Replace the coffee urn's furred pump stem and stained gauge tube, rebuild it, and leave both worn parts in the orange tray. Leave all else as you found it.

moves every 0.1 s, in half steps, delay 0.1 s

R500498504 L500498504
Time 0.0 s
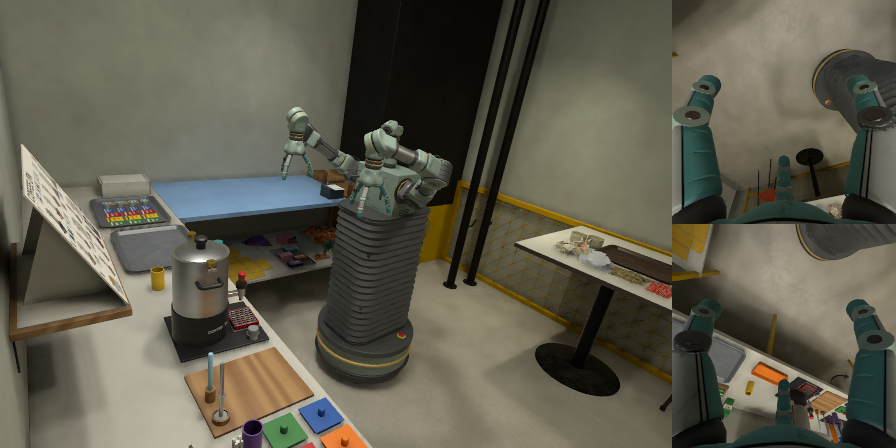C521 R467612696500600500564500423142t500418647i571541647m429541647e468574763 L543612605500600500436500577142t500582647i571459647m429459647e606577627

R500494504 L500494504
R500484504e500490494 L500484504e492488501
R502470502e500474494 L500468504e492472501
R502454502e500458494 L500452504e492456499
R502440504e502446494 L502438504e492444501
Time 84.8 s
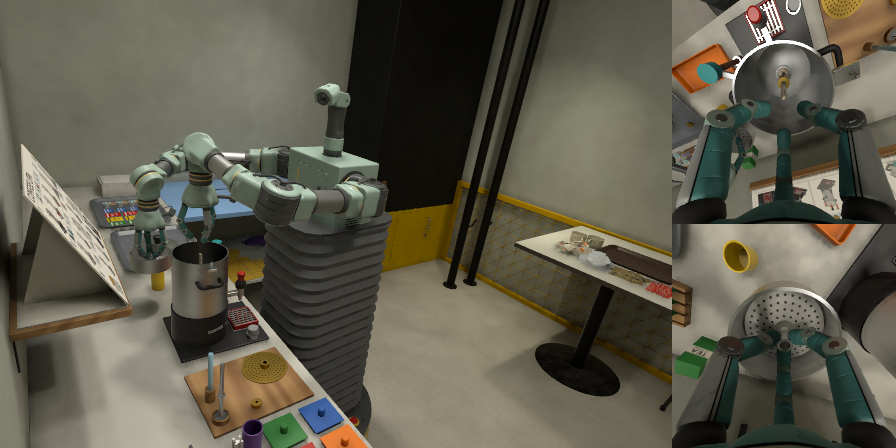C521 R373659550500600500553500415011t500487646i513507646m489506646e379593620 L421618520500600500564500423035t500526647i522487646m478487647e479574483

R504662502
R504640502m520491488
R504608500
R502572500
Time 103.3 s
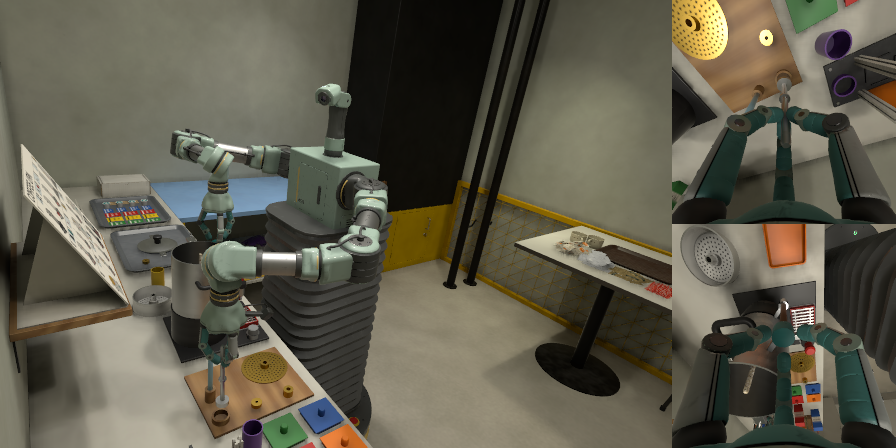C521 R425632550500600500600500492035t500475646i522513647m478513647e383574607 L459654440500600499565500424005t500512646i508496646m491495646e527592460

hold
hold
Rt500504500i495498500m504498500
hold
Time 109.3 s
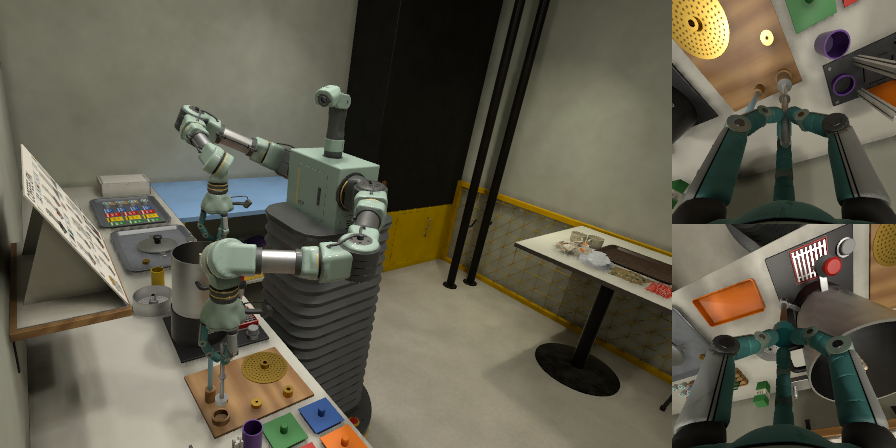C521 R425632550500600500465500406011t500485644i512507644m489506644e388554607 L459653440500600500565500424004t500512646i508496646m491495646e527592460

R502498504500636500500i506504503
R500498502500646500500
R498498502500648500500
R500498502498650500500
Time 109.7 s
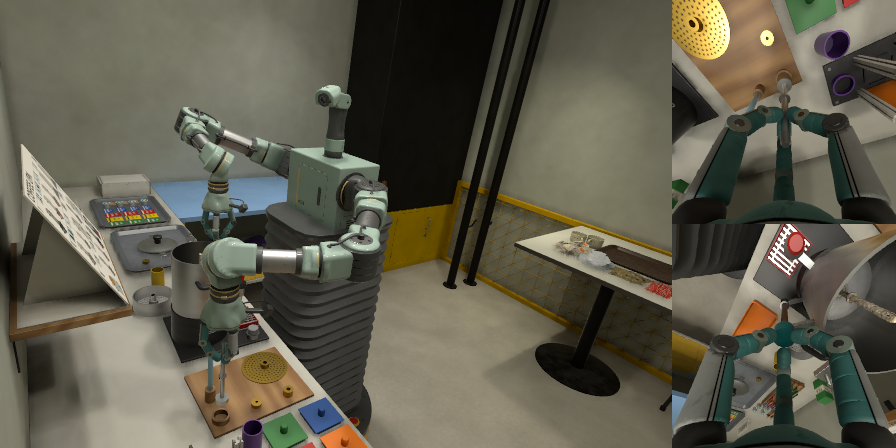C521 R425631550500600501411500454021t500481646i516509646m484509646e387557607 L459653440500600500565500424004t500512646i508496646m491495646e527592460

R500498504498650500500
R500498504498650500500
R500498504500650500500
R500498504500650500500
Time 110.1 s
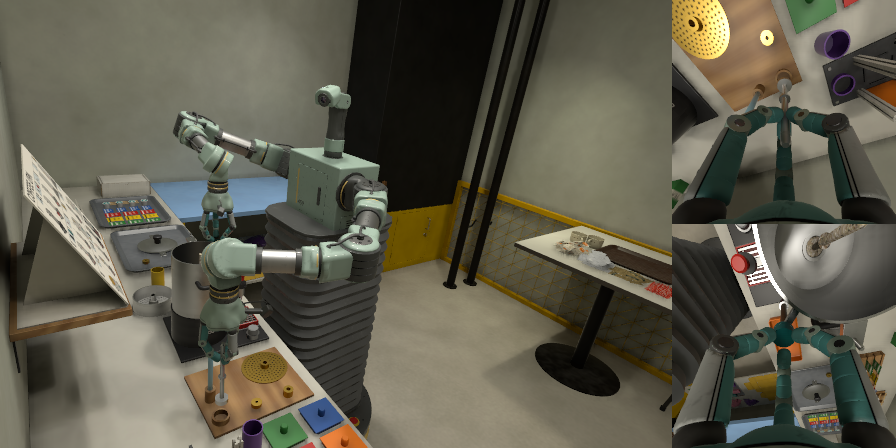C521 R425631550500600500406500535022t500481647i516510646m484509646e386561607 L459653440500600500565500424004t500512646i508496646m491495646e527592460

R500498502500650500500
R500498504500650500500
R500498504500650500500
R502498504500650500500
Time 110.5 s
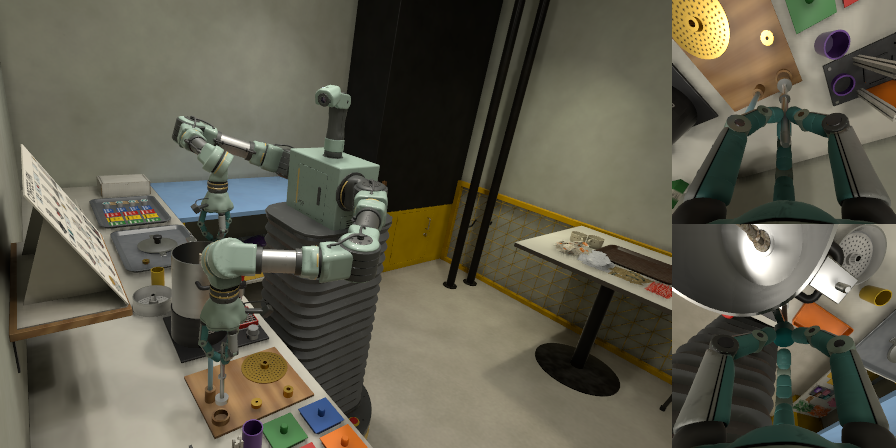C521 R425631550500600500463500593022t500481647i516510646m484509646e385565607 L459653440500600500565500424004t500512646i508496646m491495646e527592460

R502498504500650500500
R502498504500650500500
R500498504500650500500
R500498502500650500500
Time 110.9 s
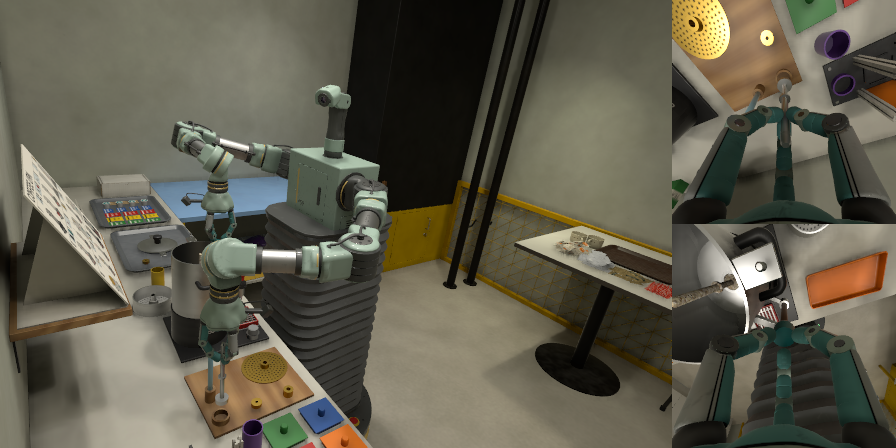C521 R425631550500600500544500590022t500481647i516510646m484509646e384569607 L459653440500600500565500424004t500512646i508496646m491495646e527592460

R500498502500650500500 Lt499487493
R500498502500650500500
R500498504500650500500
R502498504500650500500
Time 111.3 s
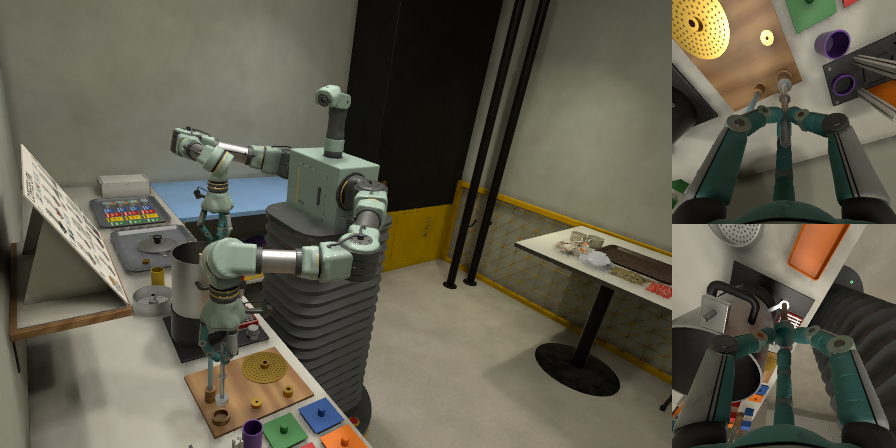C521 R425631550500600500596500528022t500481647i516510646m484509646e383574606 L459653440500600500565500424004t500511646i508496646m491495646e527592460

R502498504500650500500
R502498504500650500500
R500498502500650500500
R500498502500650500500
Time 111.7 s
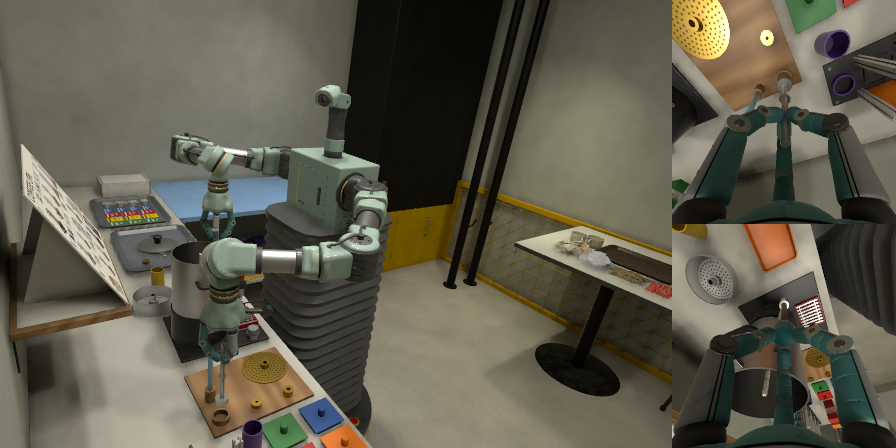C521 R425631550500600500585500447022t500481647i516510646m484509646e383580605 L459653440500600500565500424004t500511646i508496646m491495646e527592460

R500498502500642500500e501546488
R500498504500626500500
R500498504500600500500e505554488
R500500504500562500500
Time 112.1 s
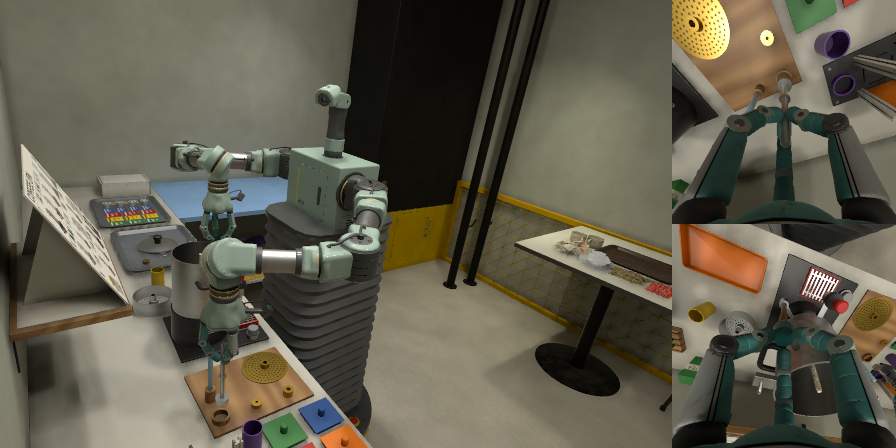C521 R425631550500600500524500403022t500481647i516510646m484509646e383587604 L459653440500600500565500424004t500511646i508496646m491495646e527592460

hold
hold
hold
hold
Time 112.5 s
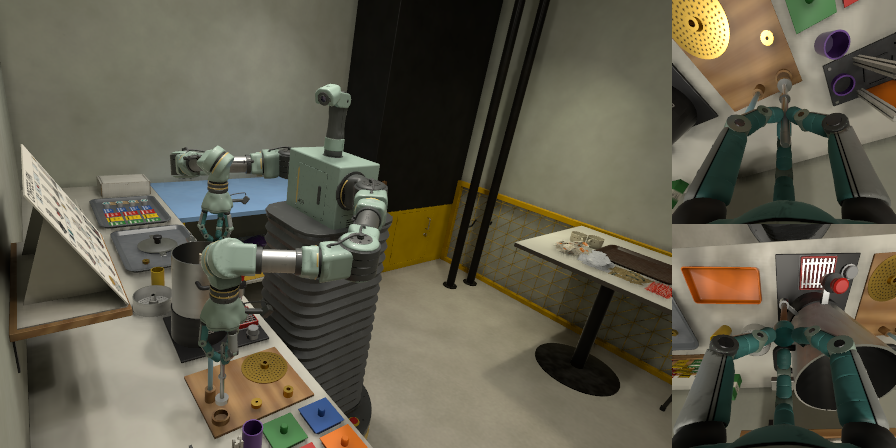C521 R425631550500600500505500400022t500481647i516510646m484509646e383591603 L459653440500600500565500424004t500511646i508496646m491495646e527592460

R502502504
R502508504
R502510504
R502510504500496500500
R500506504500468500500
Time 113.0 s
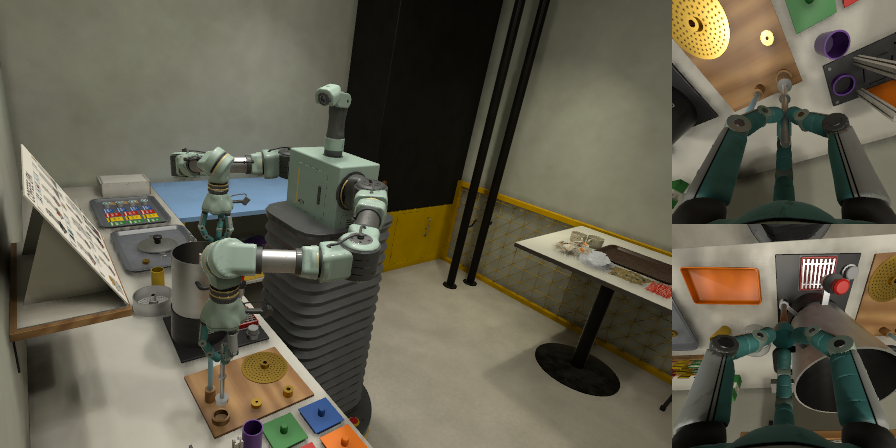C521 R425633550500600500505500400022t500481647i516510646m484509646e383591603 L459653440500600500565500424004t500511646i508496646m491495646e527592460

R500506504500434500500
R500506504500396500500
R500504504500372500500m500501501e497476508
R500504504502356500500
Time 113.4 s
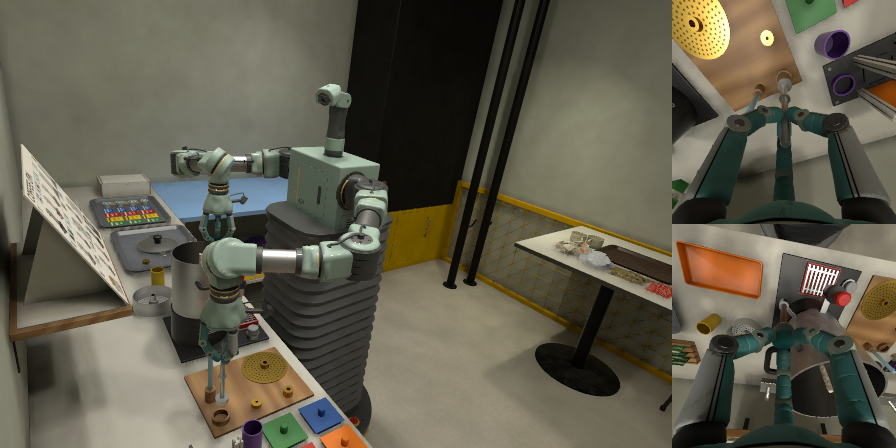C521 R425633550499600500541500409022t500481646i516510646m483509646e383588604 L459653440500600500565500424004t500511646i508496646m491495646e527592460

R500504504502350500500
R500504504502348500500m500502501
R500504504500350498500i501499501m499502502
R500504504500348498500m499503502
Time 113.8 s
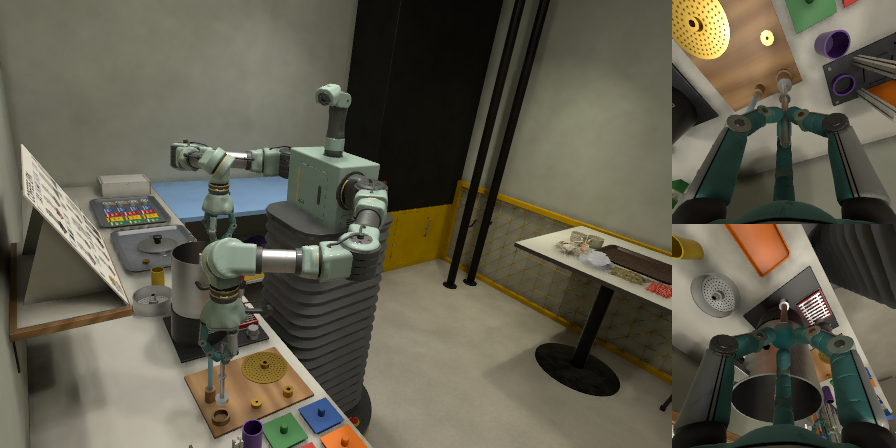C521 R425633550499600500594501467022t500481646i516510646m484508646e383581605 L459653440500600500565500424004t500511646i508496646m491495646e527592460

R500504502500348498500
R500504502500348500500t500501500
R500504502500348500500
R500504504500348500500i500499500
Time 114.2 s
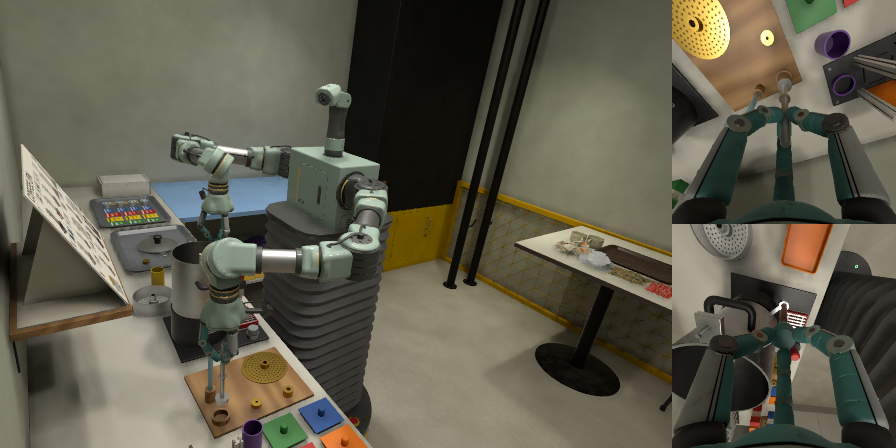C521 R425633550500600500588500548022t500481646i517510647m484509646e383575606 L459653440500600500565500424004t500511646i508496646m491495646e527592460

R500504504500348500500
R500504504500348500500m498503502
R502504504500348500500i499499499
R500504504500348500500
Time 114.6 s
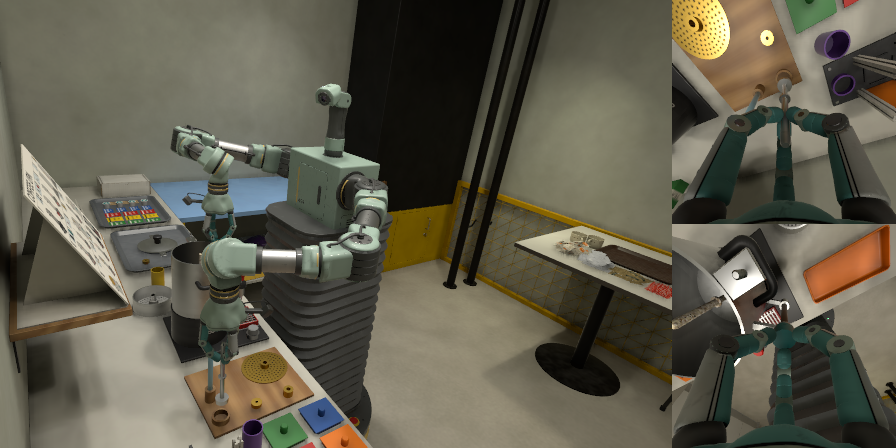C521 R425633550500600500523500597022t500481646i517510647m484510647e383569607 L459653440500600500565500424004t500511646i508496646m491495646e527592460

R502504504500348500500t500500501m497502501
R500504504500348500500
R500504504500348500500
R502504504500348500500
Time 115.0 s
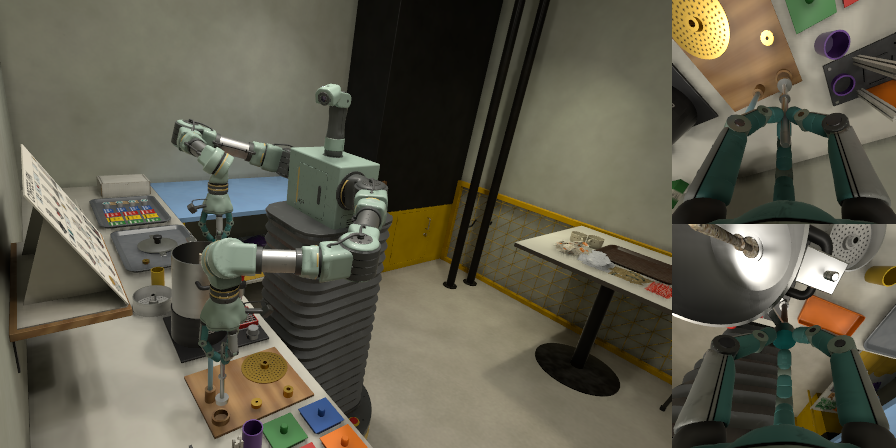C521 R425633550500600500443500582024t500481647i517510647m482511648e384564607 L459653440500600500565500424004t500511646i508496646m491495646e527592460

R502504504500348500500i499498500
R500504504500348500500m501499500
R500504504500348500500i499497500
R500502504502348500500m502499499
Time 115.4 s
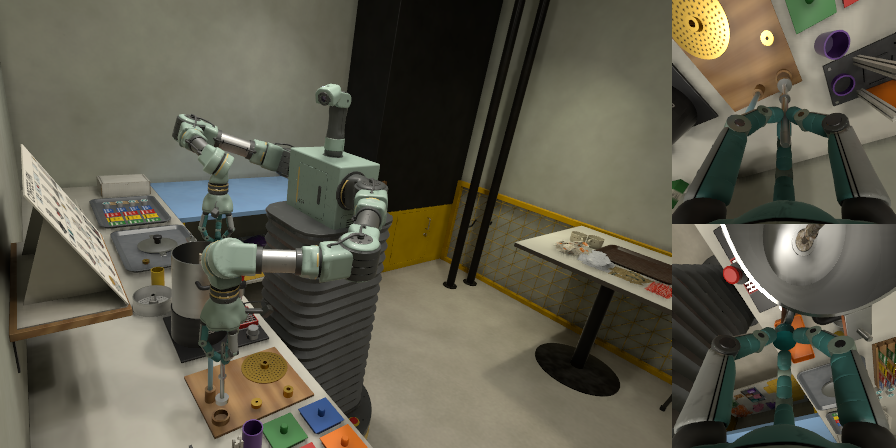C521 R425633550500600500401500513025t500481647i516511647m481511648e386560607 L459653440500600500565500424004t500511646i508496646m491495646e527592460

R500502504502348500500m503499499
R500502504500348500500t500500499i500496499
R500504504500350500500m503499498
R500504504500362500500m504498498
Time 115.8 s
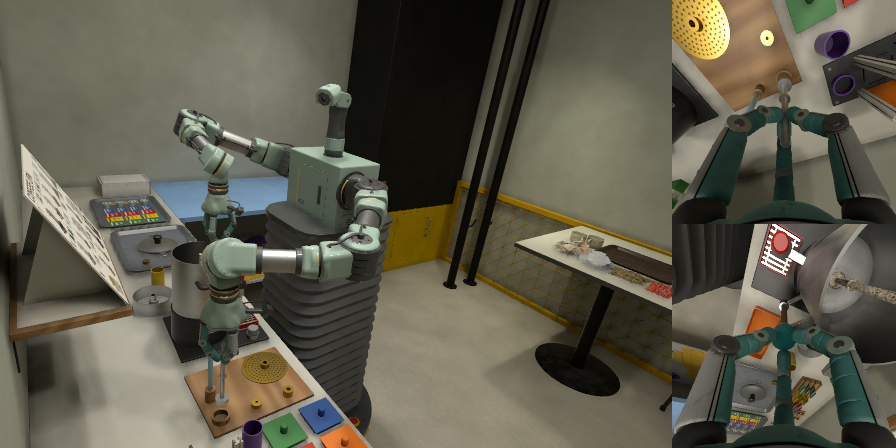C521 R425633550500600500424500435024t500481647i516510647m481511647e387557607 L459653440500600500565500424004t500511646i508496646m491495646e527592460

R500502504500382500500
R500494504500420500500m504499499
R500484504500460500500
R500484504500514500500m504499499
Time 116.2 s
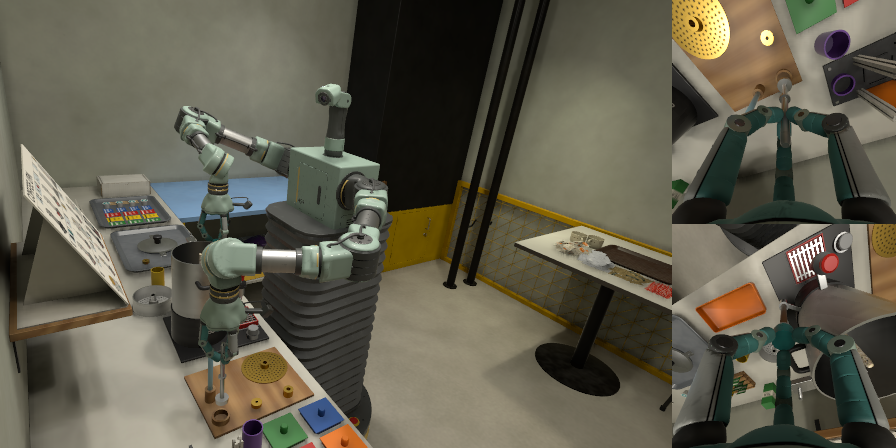C521 R425632550500600500474500403024t500480646i517509646m482510647e388554607 L459653440500600500565500424004t500511646i508496646m491495646e527592460

R502488504500560500500i499499500
R502494504500602500500i500501500m499500500
R500498504500628500500i500502501
R500498504500642500500
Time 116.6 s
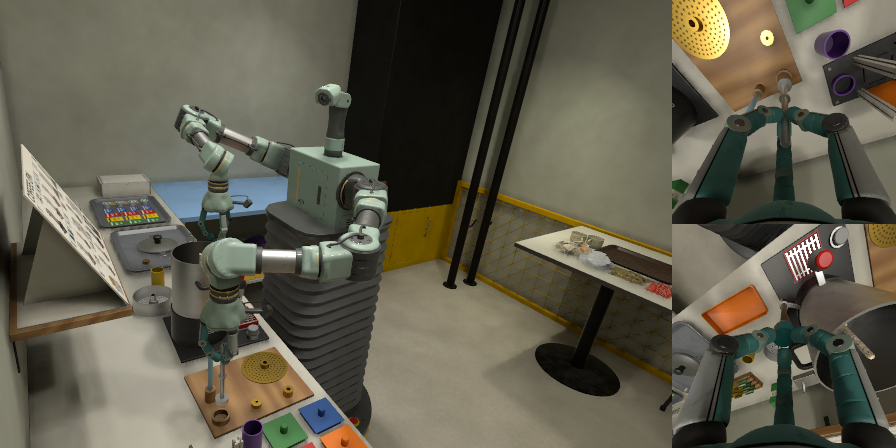C521 R425631550500600500444500417021t500481646i516508646m485509646e387555607 L459653440500600500565500424004t500511646i508496646m491495646e527592460

R500498502500648500500
R500498502500650500500
R500498504500650500500
R500496504500650500500
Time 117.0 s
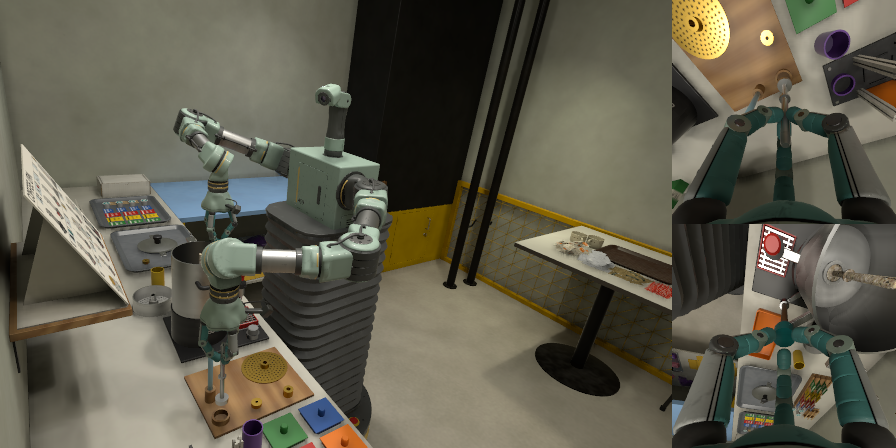C521 R425631550500600501401501484022t500481646i517509647m484509646e386558607 L459653440500600500565500424004t500511646i508496646m491495646e527592460

R500498504500650500500
R500498504500650500500
R500498504500650502500
R502498504500650502500
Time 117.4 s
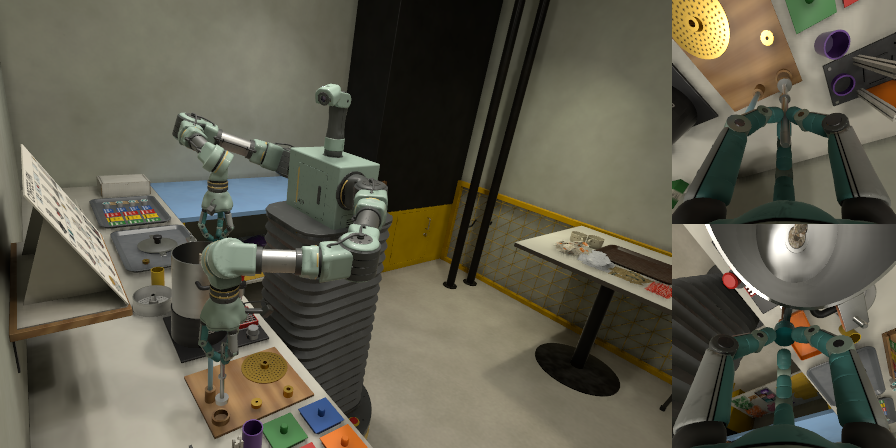C521 R425631550501600500422500562022t500481646i517509647m484509646e385562607 L459653440500600500565500424004t500511646i508496646m491495646e527592460

R502498504500650500500
R502498502500650500500 Lt499487493i487508492m514509491
R500498502500650500500
R500498502500650500500
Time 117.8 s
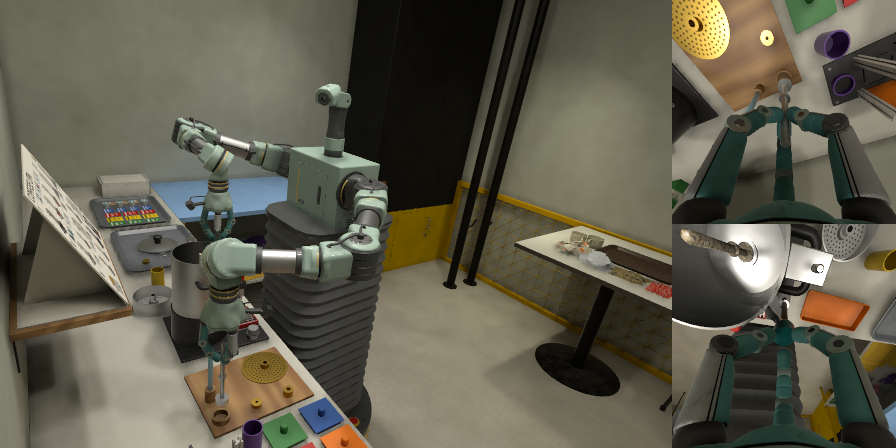C521 R425631550500600500494500600022t500481646i517509647m484509646e384566607 L459653440500600500565500424004t500511646i508496646m491495646e527592460

R500498504500650500500
R500498504500650500500
R500498504500650502500 Lt499487493
R500498504500650502500
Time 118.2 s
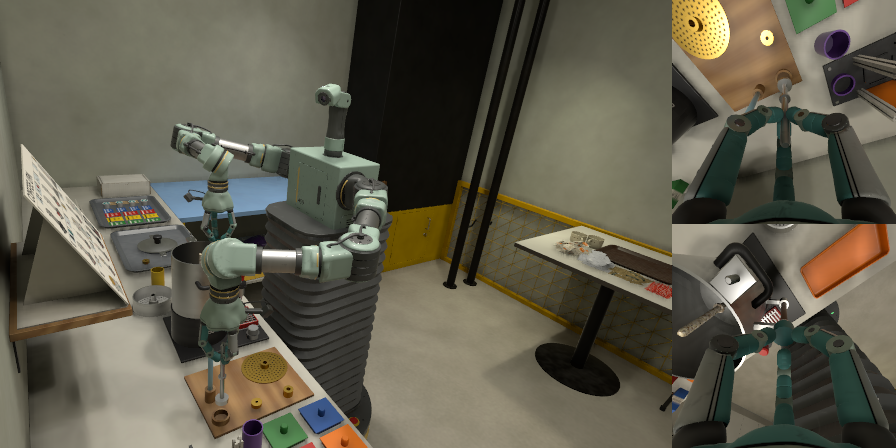C521 R425631550500600500570500572022t500481646i517509647m484509646e383571607 L459653440500600500565500424004t500511646i508496646m491495646e527592460

R502498502500650502500
R502498502500650500500
R502498502500650500500 Lt499487493
R500498504500650500500 Lt499487493
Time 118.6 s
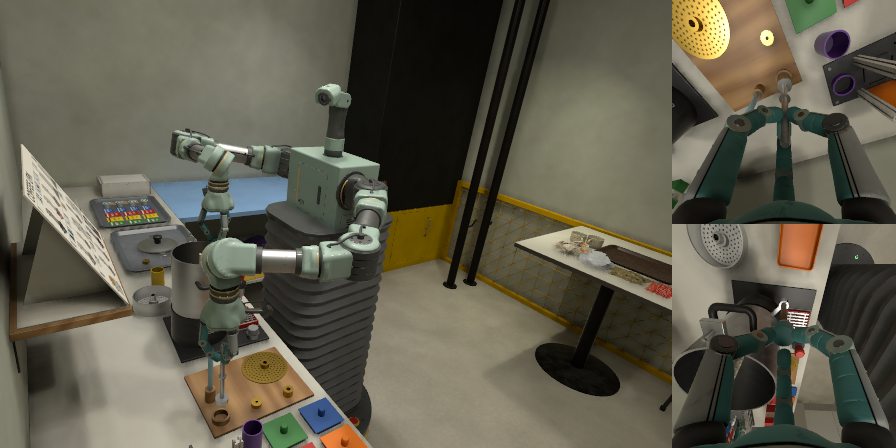C521 R425631550500600500600500496022t500481646i517509647m484509646e383576606 L459653440500600500565500424004t500511646i508496646m491495646e527592460

R500498504500650500500 Lt499487493
R500498504500650500500 Lt499487493
R500498504500648500500 Lt499487493
R500498504500634500500 Lt499487493
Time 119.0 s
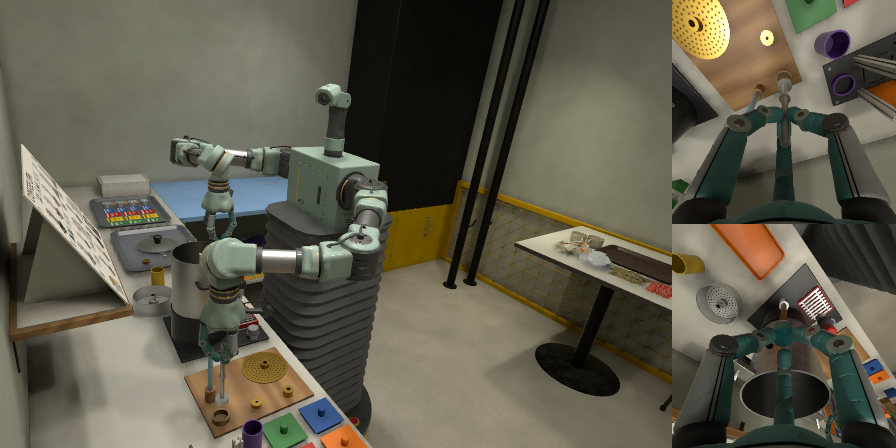C521 R425631550500600500564500423022t500481646i517509647m484509646e383583605 L459653440500600500565500424004t500511646i508496646m491495646e527592460

R500498504500616500500e505554490 Lt499487493
R500498502500580500500 Lt499487493
Re505536490 Lt499487493
R500498502 Lt499487492
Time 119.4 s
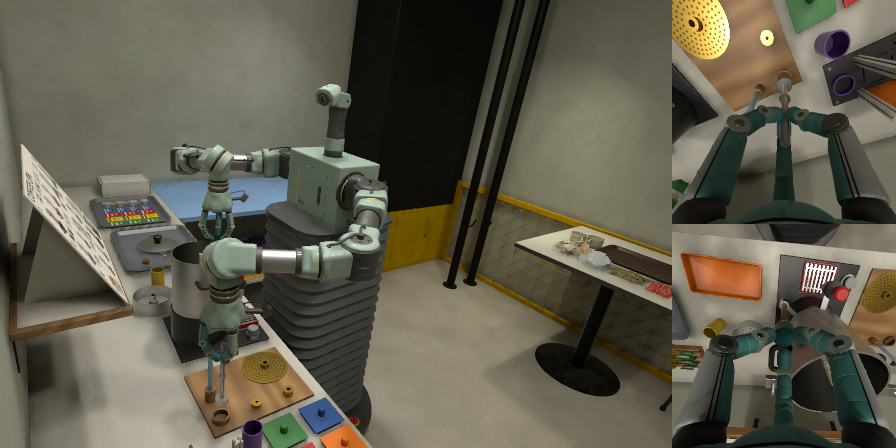C521 R425631550500600501509501400022t500481646i517509647m484509646e383590603 L459653440500600500565500424004t500511646i508496646m491495646e527592460

R502498504
hold
hold
R500504504
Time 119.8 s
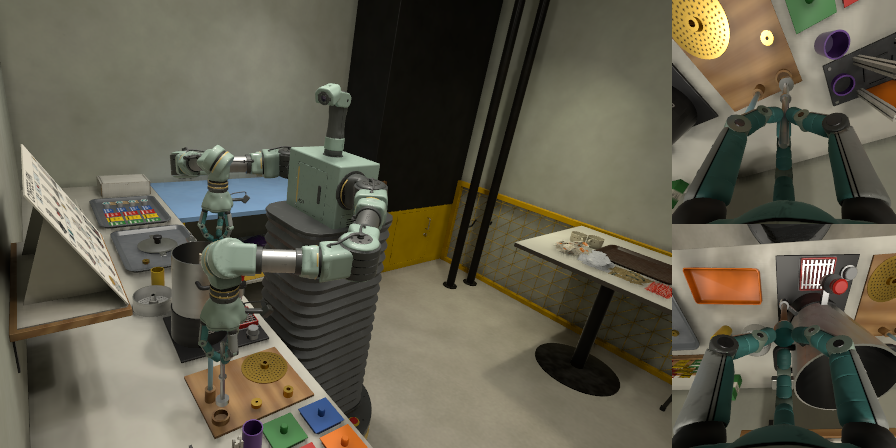C521 R425631550500600501505501400022t500481646i517509647m484509646e383591603 L459653440500600500565500424004t500511645i508495646m491495646e527592460

R500510504 Lt499487493m514510490
R500514504
R500512504498496500500
R500508504500468500500m499500501
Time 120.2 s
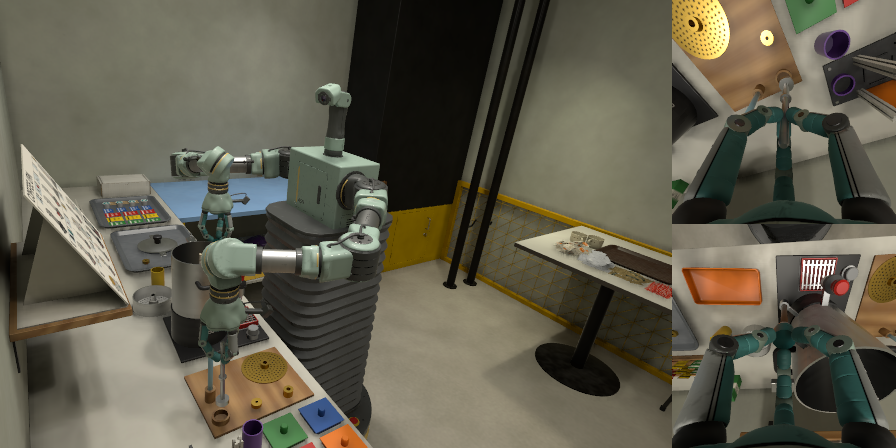C521 R425632550500600500505500400022t500481646i517509647m484509646e383592603 L459653440500600500565500424004t500511645i508495646m492495646e527592460

R502508504500434500500
R500506504500398500500i500501500m499501502
R500506504500372500500
R500506504502356500500m500503503
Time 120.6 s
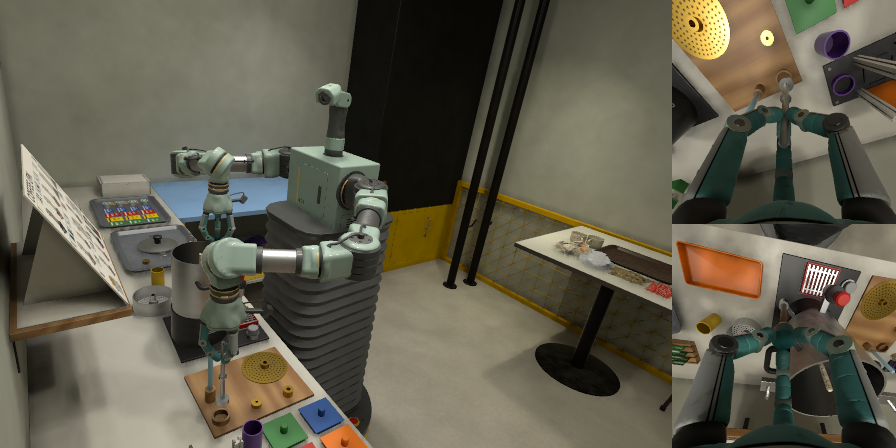C521 R425632550499600500541500409022t500481646i516510647m484507645e383588604 L459653440500600500565500424004t500511645i508495646m492495646e527592460

R500506504502350500500t500500501 Lt499487493
R500506504502350500500m499504503
R502508504502348500500m498505502
R502508506502348500500t500501500
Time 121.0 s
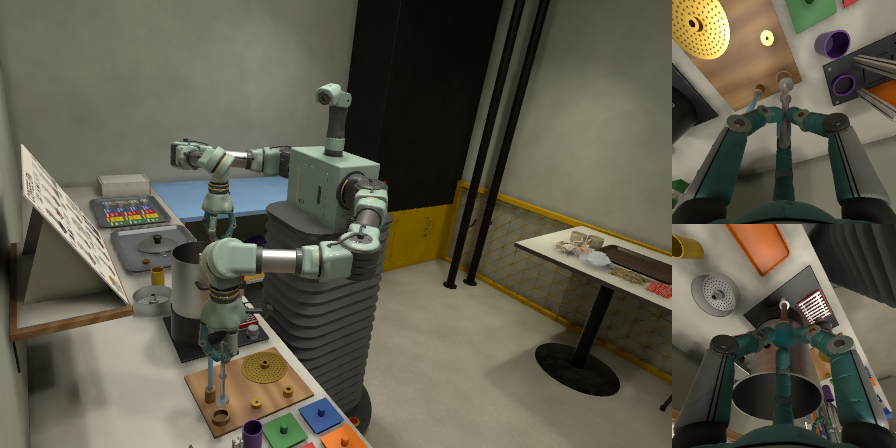C521 R425632550499600499594501467022t500480647i517510647m485507646e382580605 L459653440500600500565500424004t500511645i508495646m492495646e527592460

R500508506502348500500m497506503
R500508506502348500500
R500508504502348500500i499500499m497507503
R500508504502348500500i499499499 Lt499487493i487507492
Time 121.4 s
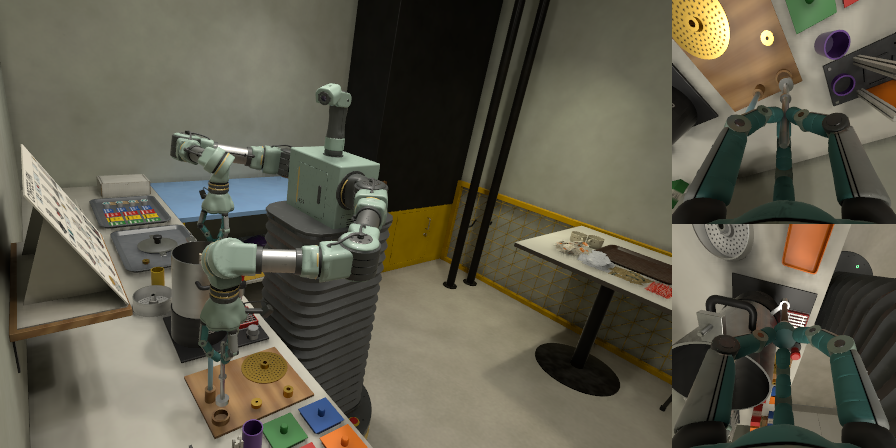C521 R425632550499600499588501548022t500481647i517510647m485508646e383574606 L459653440500600500565500424004t500511645i508496646m492495646e527592460

R500508504502348500500t500501499m496507503e502480502
R500508506502348500500m496507503 Lt499487493
R500508506502348500500 Lt499488493m515510490
R500506506500348500500i498498500m495507504 Lt499488493
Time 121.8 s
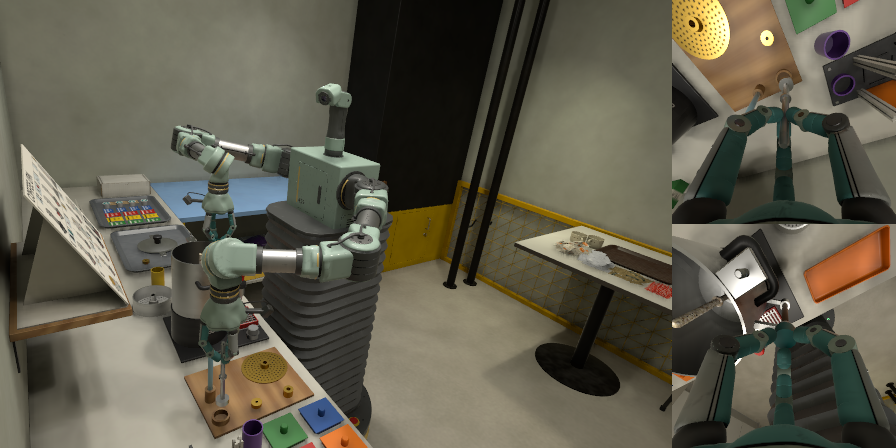C521 R425632550500600500523500597022t500482646i518510646m485509646e383569607 L459653440500600500565500424004t500511645i508495646m491495646e527592460

R500506506500348500500t500499500 Lt499488493
R500506504500348500500m494507504 Lt499488493
R500506504500348500500i498498499 Lt499488493
R502504504500348500500m501498499 Lt499488493
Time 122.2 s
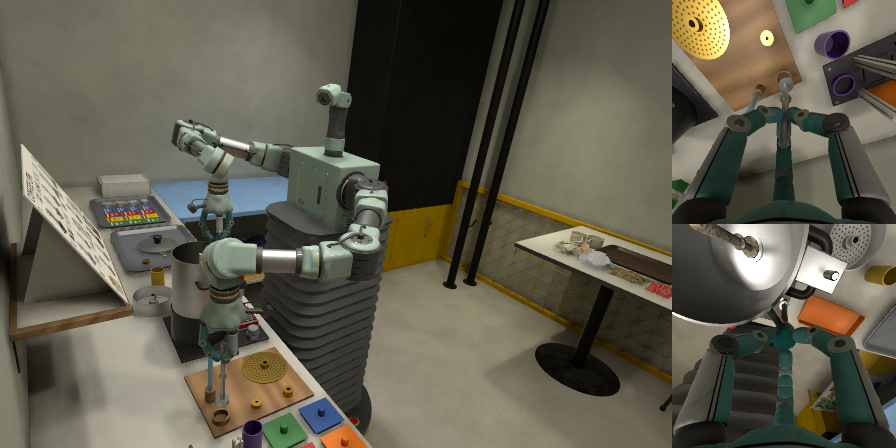C521 R425632550500600500443500582026t500481646i516511646m480515649e384564607 L459653440500600500565500424004t500511645i508495646m492495646e527592460

R502504504500348500500m503495497 Lt499488493
R502504504500348500500i500497500 Lt499488493
R502502504500348500500m502497498 Lt499488494
R502502504502348500500t500501501i501496501m502497499 Lt499488494
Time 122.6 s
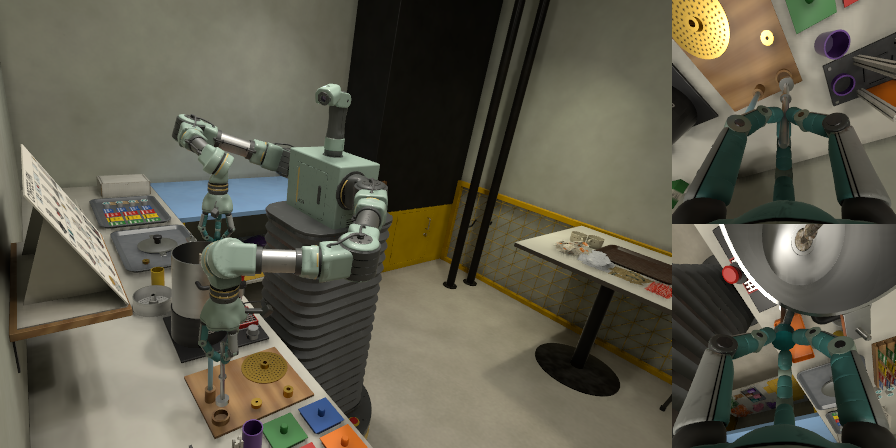C521 R425633550500600500401500513024t500480646i515511646m482512648e386560607 L459653440500600500565500424004t500511645i508495646m492495646e527592460

R502502506502348500500m503497499 Lt499488494
R502502504502348500500 Lt499487493
R502504506500350500500i502496501m503497499 Lt499487493
R500504504500362500500i502495500m504496498 Lt499488493
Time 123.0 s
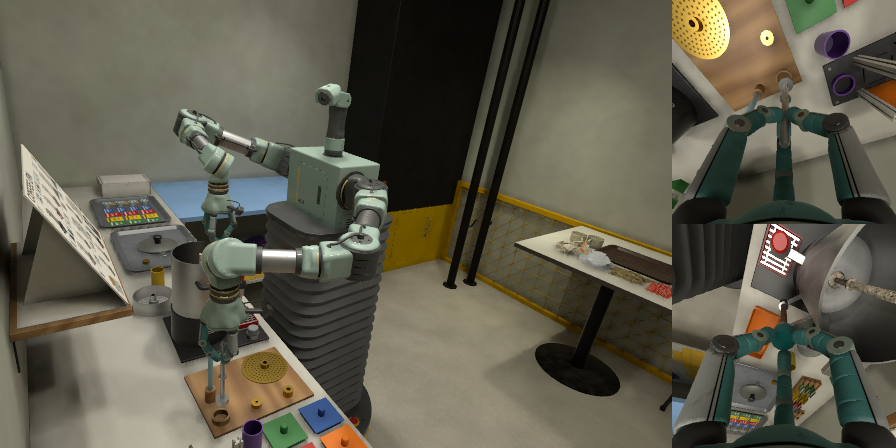C521 R425632550500600500424500435024t500480647i515511646m482511648e387556607 L459653440500600500565500424004t500511645i508495646m492495646e527592460

R500502506500380500500t500502499 Lt499488493
R500494504502418500500 Lt499488493
R500488504 Lt499488493
Ri501496500m504496498 Lt499488494
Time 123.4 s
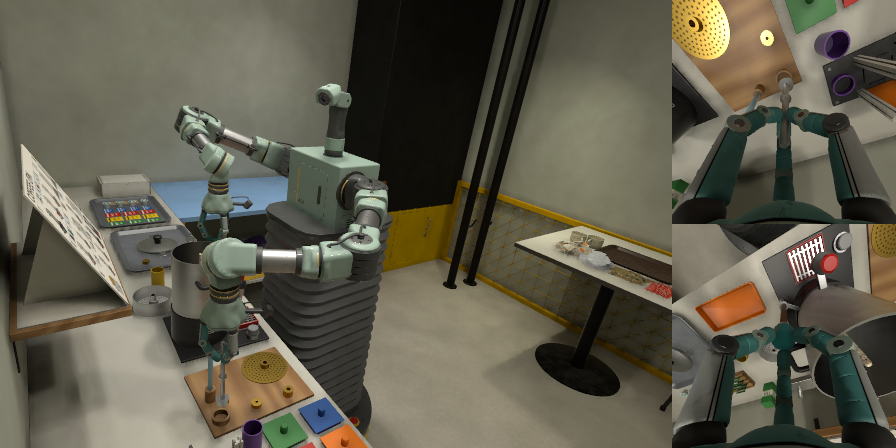C521 R425632550500600500475500403023t500480647i517509647m482510647e388554607 L459653440500600500565500424004t500511645i508495646m492495646e527592460

Rt500502499m504497498 Lt499488494
Rt500501500i499501500m500501500 Lt499488494
Rt500499500i499503500 Lt499488493
R500498504500504500500t500494500i503506500m494504501 Lt499488493
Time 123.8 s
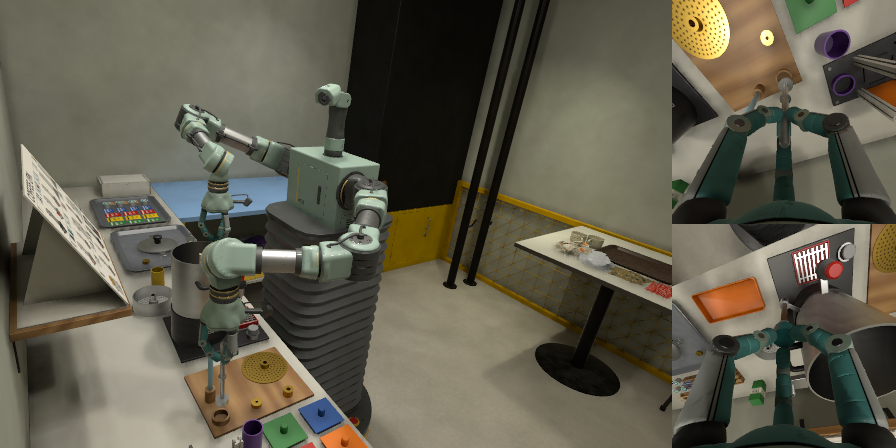C521 R425631550500600501479501402019t500482646i517507647m486508645e388554607 L459653440500600500565500424004t500511645i508495646m492495646e527592460

R500498504500518500500t500492500i506506500m492505501 Lt499488493
R500498504500538500500t500493500 Lt499488494
R500498502498570500500 Lt499488494
R500498502498600500500 Lt499488494
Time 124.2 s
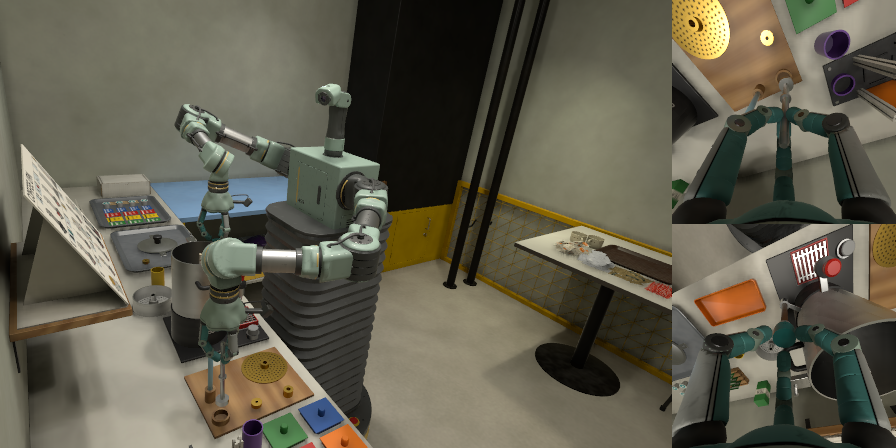C521 R425631550500600501467501406035t500474646i522512647m478512647e388554607 L459653440500600500565500424004t500511645i508495646m492495646e527592460

R500498502498622500500 Lt499488493
R500496504500632500500 Lt499488493
R500496504500636500500 Lt499488493
R500496504500638500500 Lt499488494
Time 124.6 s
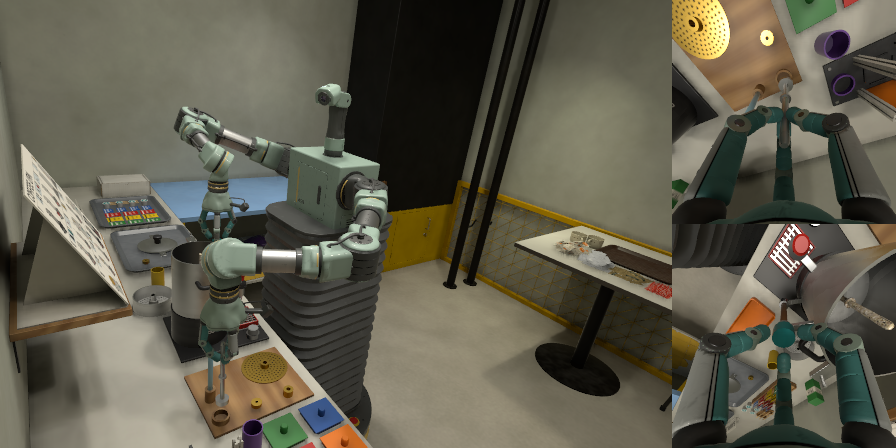C521 R425631550500600500416500445037t500474646i523513647m477513647e387557607 L459653440500600500565500424004t500511645i508495646m492495646e527592460

R500498504500638502500 Lt499488494
R500498502498638502500 Lt499488494
R500498504498638502500 Lt499488493
R502498504498638500500 Lt499488493
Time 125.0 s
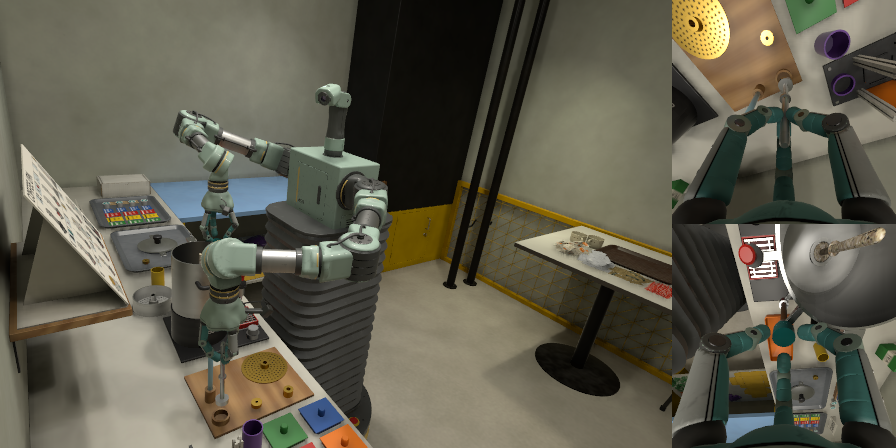C521 R425631550500600501402499519037t500474646i523513647m477513647e386560607 L459653440500600500565500424004t500511646i508495646m492495646e527592460

R500496504500636500500 Lt499488493
R502498504500628500500 Lt499488494m515511490
R500496502500606500500 Lt499488494
R500500502498578500500 Lt499488494
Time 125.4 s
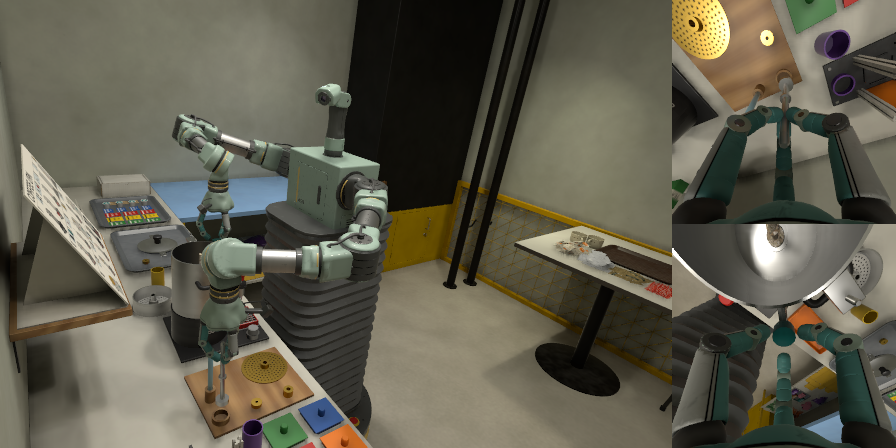C521 R425631550500600501440499580037t500474646i523513647m477513647e385563607 L459653440500600500565500424004t500511645i508495646m491495646e527592460

R500506504500544500500 Lt499488493
R500516504500520500500 Lt499488493m515510490
R502520504 Lt499488493
R502520504 Lt499488494
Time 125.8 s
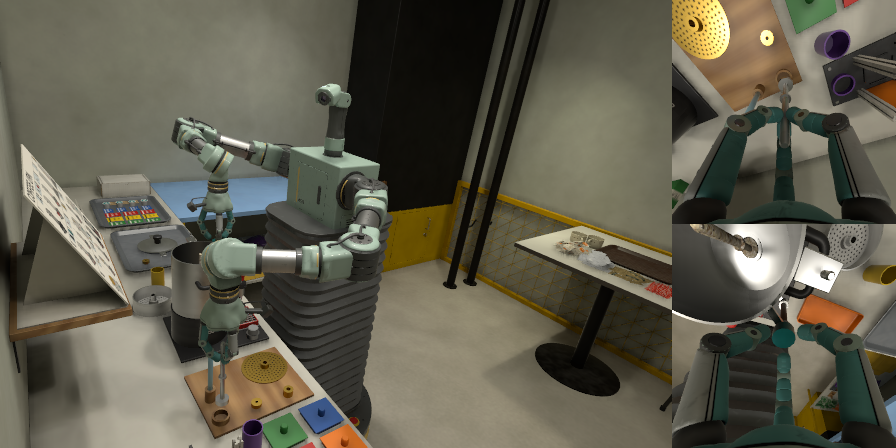C521 R425632550500600501463499593037t500474646i523513647m477513647e384565607 L459653440500600500565500424004t500511645i508495646m491495646e527592460

R502514504 Lt499488494
Lt499488494
Lt499488493i487508492
R500498502 Lt499488493
